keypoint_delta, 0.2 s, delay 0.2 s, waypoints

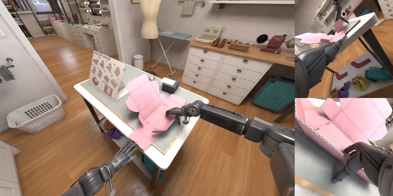R 168 581 425, -1 100 2, -74 -2 67, 81, tips 13 -11 103, 18 89 104, 7 91 105, -10 90 102, -23 87 86. L -107 632 191, 19 95 26, -55 33 -77, 28, tips 46 -87 62, 22 -121 81, 6 -134 76, -15 -121 82, -34 -104 70. Base. Head 0 43. Camera 1403, 0 68 74, 100 0 0

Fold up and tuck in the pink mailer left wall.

R500508504503497494504502495t500501500i500500500m496497502r500499500l500501500 L502508502503499503497501497t500500500i500500500m498504507l500500501 B500500500
